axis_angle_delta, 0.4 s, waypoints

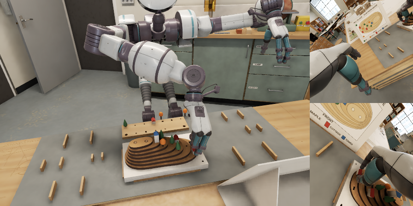R 941 -9 850, -1 -18 -98, 100 -5 0, 15, tips 21 33 153, 23 82 155, 9 56 79. L 605 474 1041, 0 0 -100, -100 0 0, 119, tips 21 14 152, 30 -130 154, 6 -130 154. Base. Camera 1500 -213 1393, -85 10 -51, 15 99 -6

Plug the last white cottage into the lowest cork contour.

right position: -0.1 0.0 1.4; rotation: 0.40 -0.31 -0.86 0.6; gripper: 2.1; thumb: 0.0 -0.4 0.0; index: 0.0 0.5 -0.1; middle: 0.0 -0.2 1.0
left position: 0.0 0.0 0.0; rotation: -0.83 0.41 0.38 0.3
base: 0.1 0.0 0.0
